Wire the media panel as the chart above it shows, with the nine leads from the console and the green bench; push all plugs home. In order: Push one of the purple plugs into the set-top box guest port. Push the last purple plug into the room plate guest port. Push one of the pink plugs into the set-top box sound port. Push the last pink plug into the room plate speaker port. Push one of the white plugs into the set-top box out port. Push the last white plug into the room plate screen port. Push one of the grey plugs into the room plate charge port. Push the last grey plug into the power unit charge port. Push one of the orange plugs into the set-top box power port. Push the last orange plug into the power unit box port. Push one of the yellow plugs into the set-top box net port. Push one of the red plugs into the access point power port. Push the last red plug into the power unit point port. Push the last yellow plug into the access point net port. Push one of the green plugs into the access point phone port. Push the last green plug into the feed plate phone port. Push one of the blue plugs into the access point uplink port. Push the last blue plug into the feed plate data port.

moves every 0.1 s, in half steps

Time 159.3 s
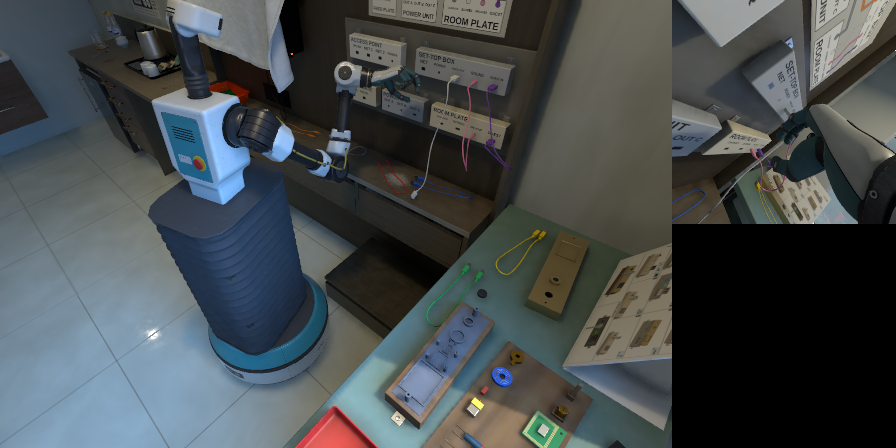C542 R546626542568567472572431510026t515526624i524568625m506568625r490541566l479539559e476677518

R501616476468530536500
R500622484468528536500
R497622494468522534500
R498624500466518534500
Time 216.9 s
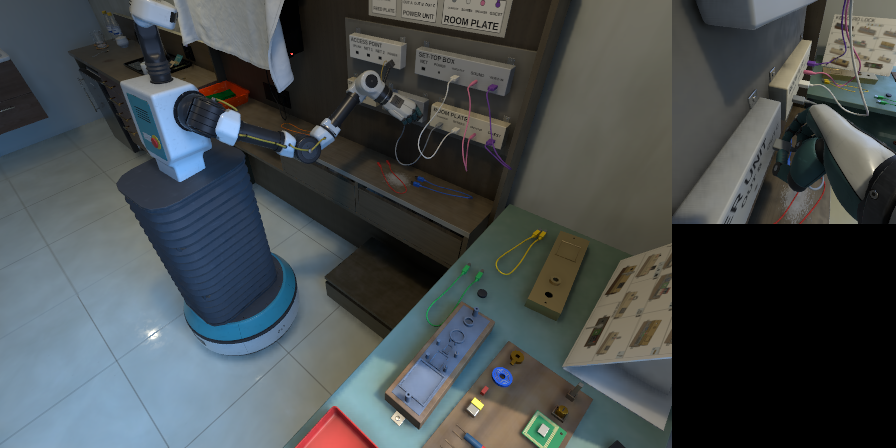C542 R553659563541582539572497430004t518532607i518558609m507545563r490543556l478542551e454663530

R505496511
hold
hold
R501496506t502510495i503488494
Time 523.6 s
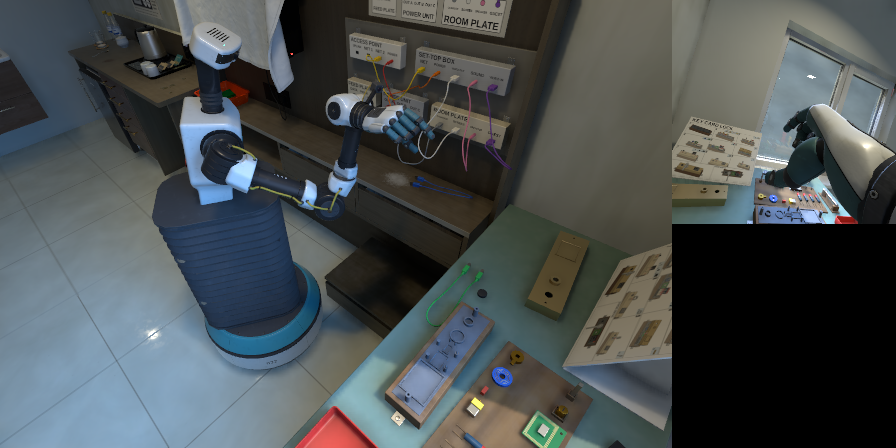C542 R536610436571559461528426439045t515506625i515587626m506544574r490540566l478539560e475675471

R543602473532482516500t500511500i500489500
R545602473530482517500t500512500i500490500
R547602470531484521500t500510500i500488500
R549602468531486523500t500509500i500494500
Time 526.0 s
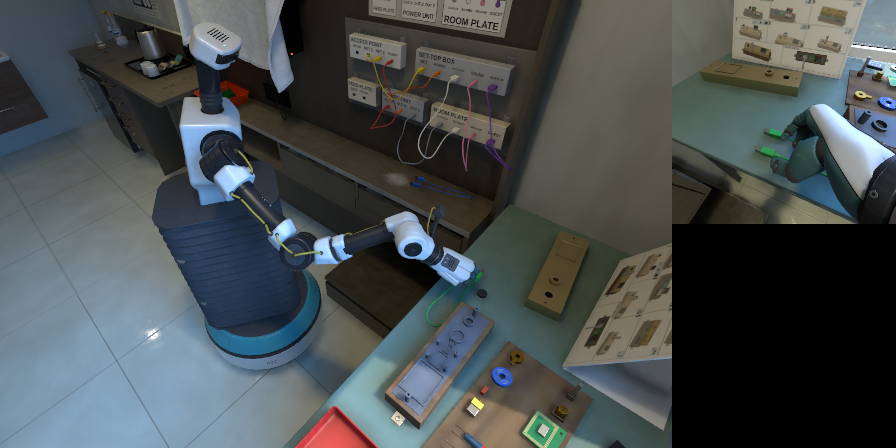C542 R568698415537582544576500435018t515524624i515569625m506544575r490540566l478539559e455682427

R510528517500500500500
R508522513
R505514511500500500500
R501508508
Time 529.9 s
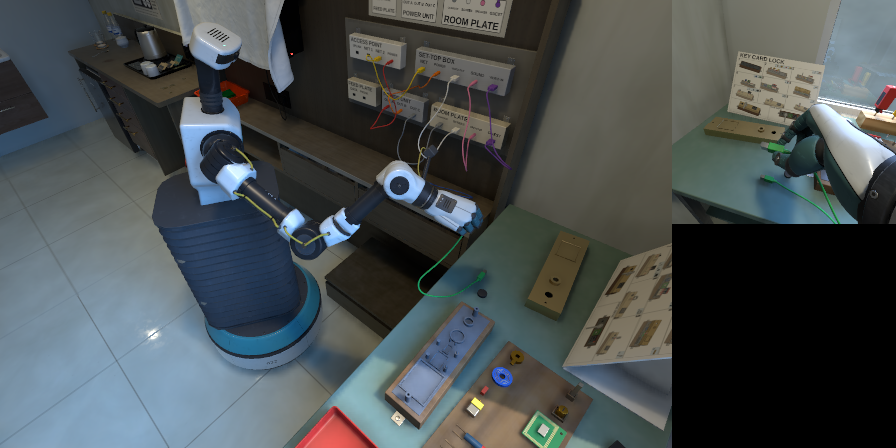C542 R568655417556580519564473428001t516534624i517556626m506544565r490543558l478541552e463676431

R477372489482518482500t501508498i500492498
R474372487484520482500t501509498
R470374485486522481500t501508498i501492497
R466376486488522481500i501491497m500500501
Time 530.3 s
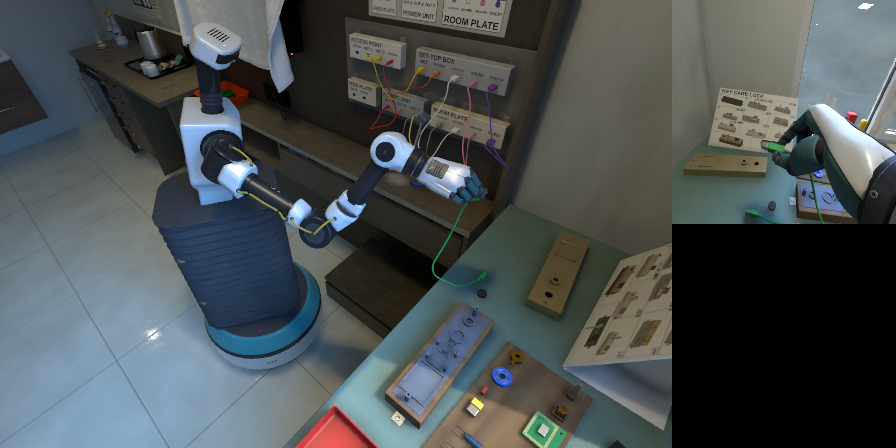C542 R563629413568573502549457424002t516534625i516556626m506545564r489542557l478541552e469669436

R460378482490524481500t501510497i502489496m500499500
R458380481490524481500t501508498i501492498
R451386479492526483500t501509497i501490497m500500499
R445388480494528483500t501511497i502489496r500501499
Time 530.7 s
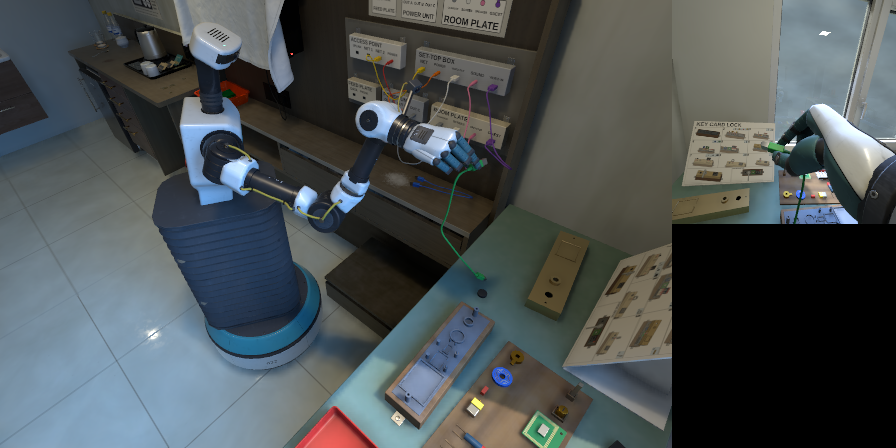C542 R554602407576563483526446420001t516534624i516556626m507545563r489542557l478541552e476659441

R440394483496530480500t501512496i502487495
R434402487496532480500t502514495i503486494
R424414501496534482500t502516495i503485494l500500499
R415430516496538482500i503484494
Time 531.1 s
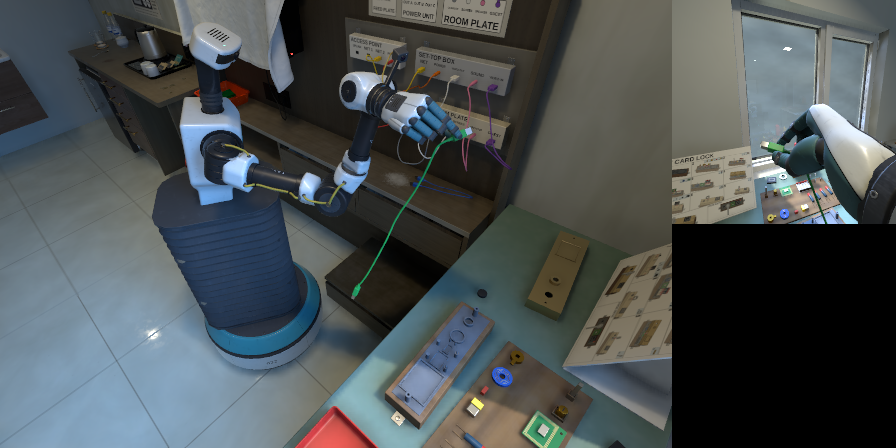C542 R540584405577552464500442419001t516534624i517556626m506545563r490543556l478541551e481650448

R408456537494540485500
R401480554491542489500
R399504564485542494500
R401522566482540498500
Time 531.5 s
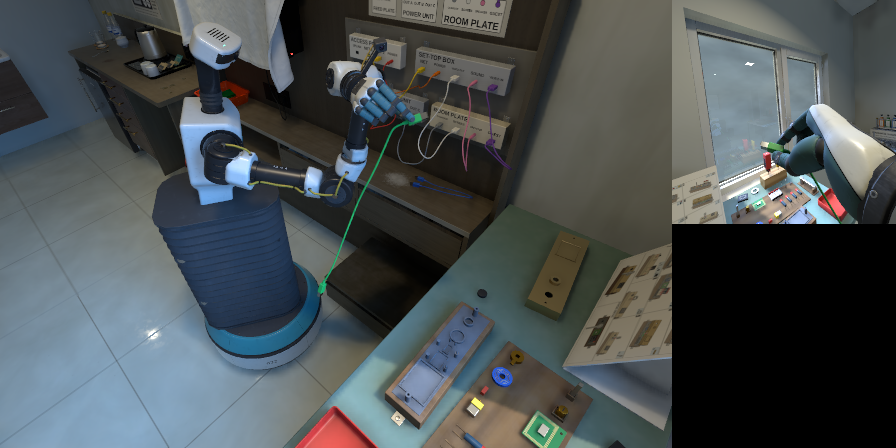C542 R520581414567542439473437427001t516534624i517556626m506545563r490543556l478541551e483653460

R410526557484534500500
R426522543486526500500
R454512523492516501500
hold
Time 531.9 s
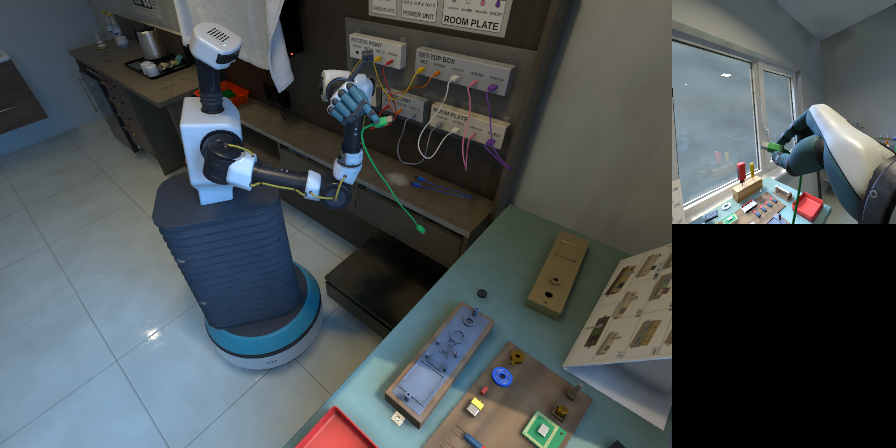C542 R507584421556537426463432437001t516534624i517556626m506545563r490543556l478541551e481662468

Rt502514495i501486494
Rt501509497i500491496m500500499r500500499
Rt501507498i500493497m500501500
Ri501493498m500500501r500500501l501500501
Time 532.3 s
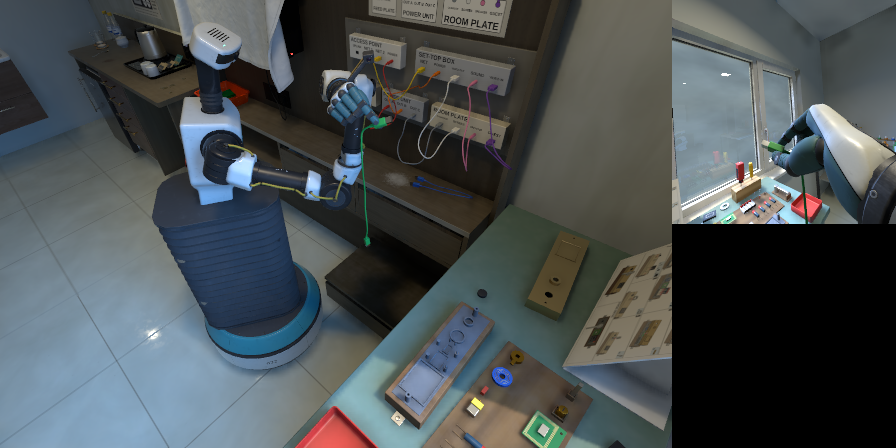C542 R507585421556537426463431438002t517534624i516556626m507545563r490543556l478541551e481662468

hold
hold
hold
hold
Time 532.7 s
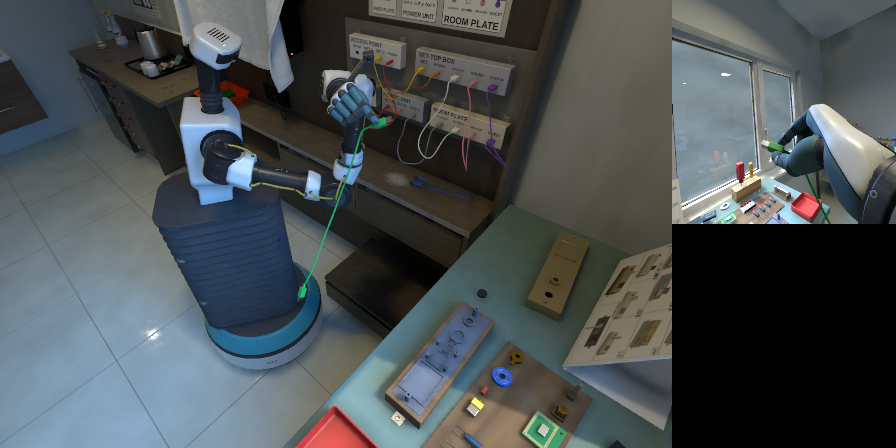C542 R507585421556537426463431438002t517534624i516556626m507545564r490543557l478541552e481662468

hold
hold
hold
hold
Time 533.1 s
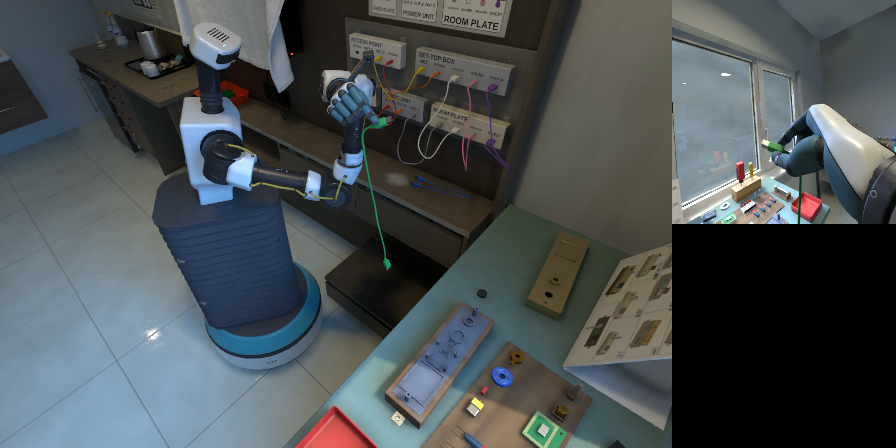C542 R507585421556537426463431438002t517534624i516556626m507545564r490543557l478541552e481662468

hold
hold
hold
hold
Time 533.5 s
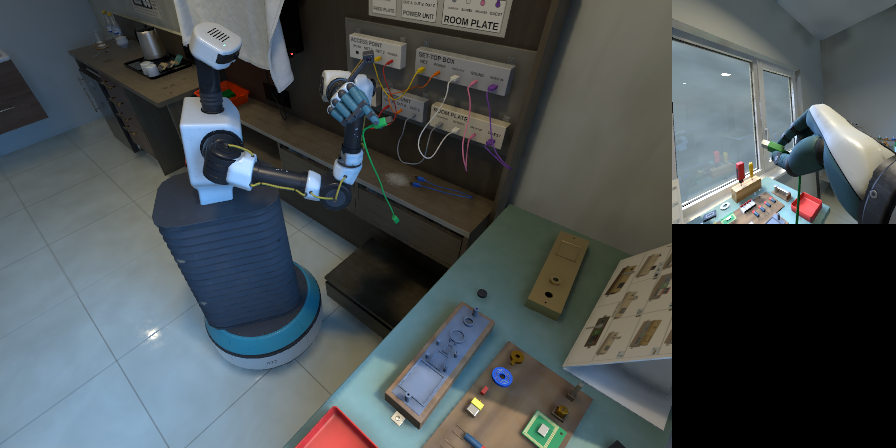C542 R507585421556537426463431438002t517534624i516556626m507545564r490543557l478541552e481662468

hold
hold
hold
hold
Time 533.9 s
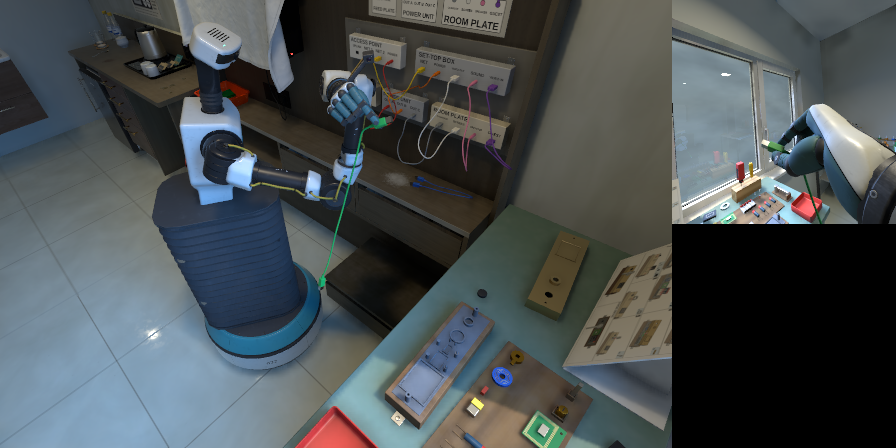C542 R507585421556537426463431438002t517534624i516556626m507545564r490543557l478541552e481662468

hold
hold
hold
Rt499508498i501492497r500499500
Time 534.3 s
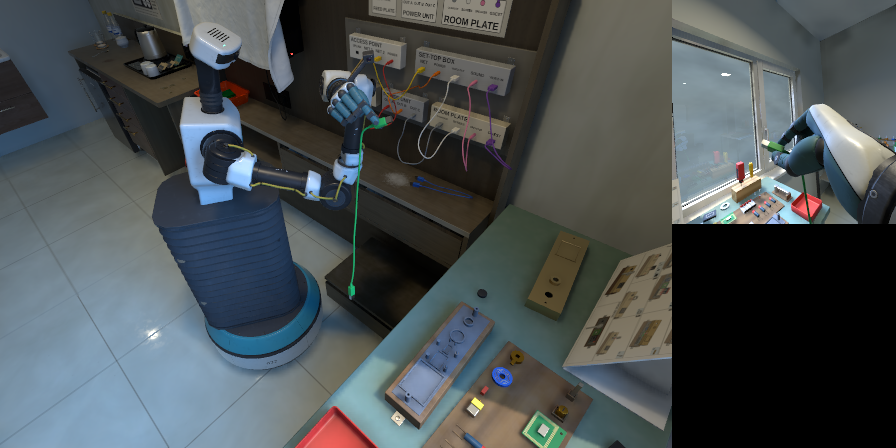C542 R507585421556537426463431438002t517534624i516556626m507545564r490543557l478541552e481662468

hold
hold
hold
hold
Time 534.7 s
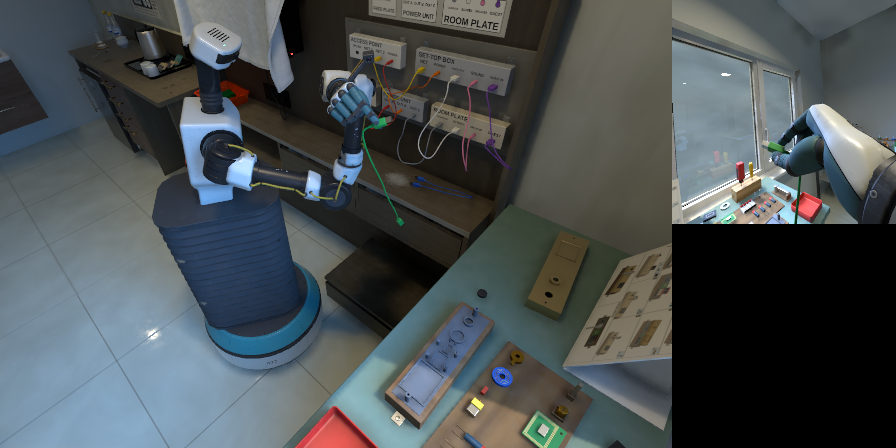C542 R507585421556537426463431438002t516533625i516556626m507545564r490542557l478541552e481662468

hold
hold
hold
hold
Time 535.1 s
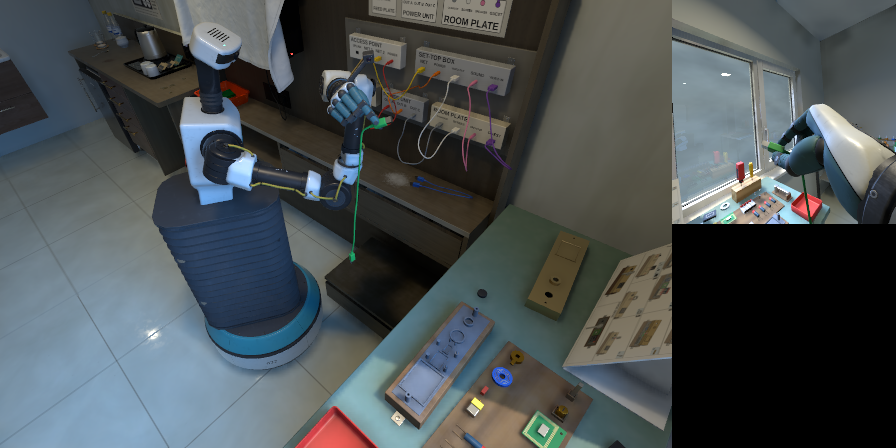C542 R507585421556537426463431438002t516533625i516556626m507545564r490542557l478541552e481662468

hold
hold
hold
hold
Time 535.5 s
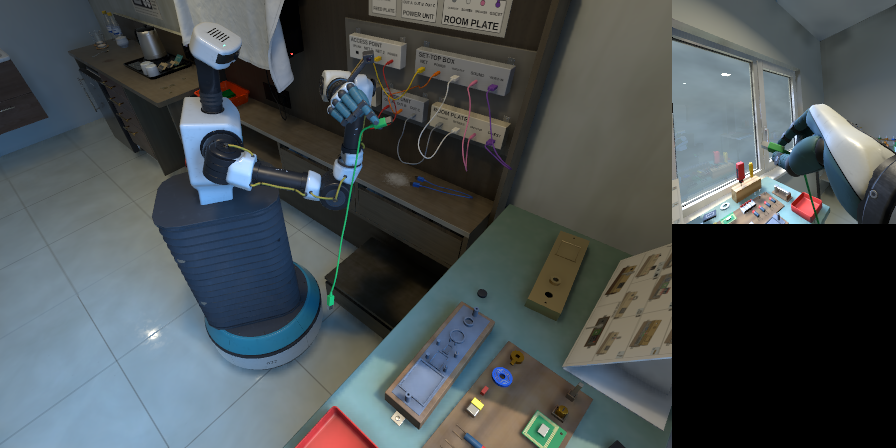C542 R507585421556537426463431438002t516533625i516556626m507545564r490542557l478541552e481662468

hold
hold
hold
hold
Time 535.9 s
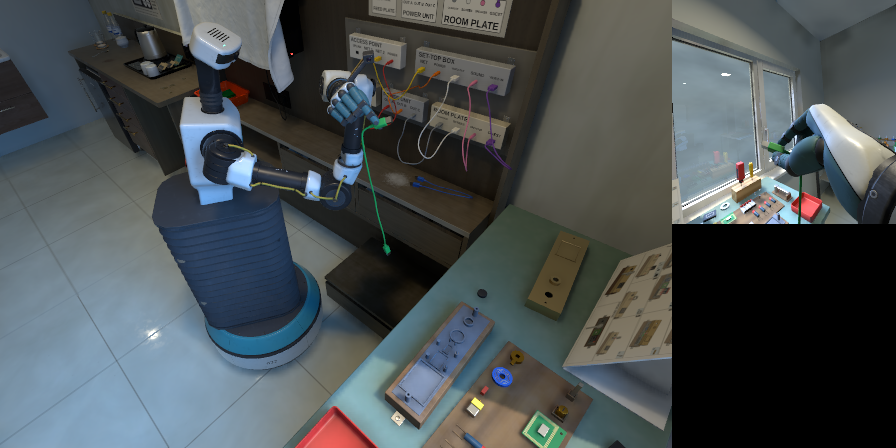C542 R507585421556537426463431438002t516533625i516556626m507545564r490542557l478541552e481662468

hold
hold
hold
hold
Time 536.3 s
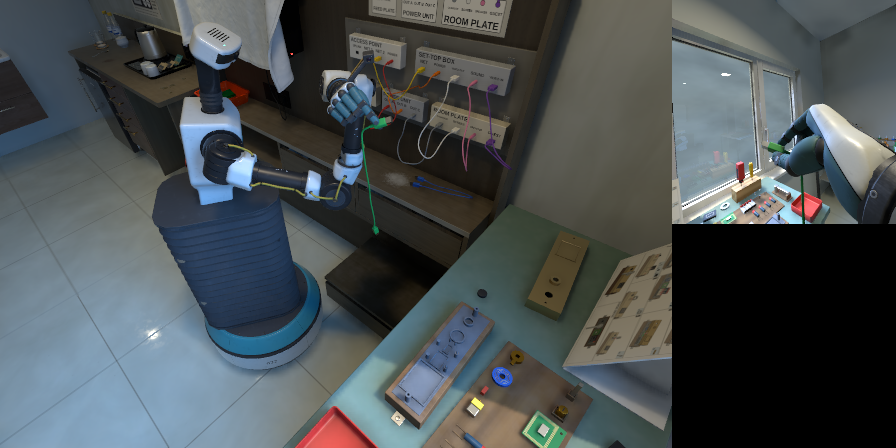C542 R507585421556537426463431438002t516533625i516556626m507545564r490542557l478541552e481662468

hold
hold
B498505506
B495514518
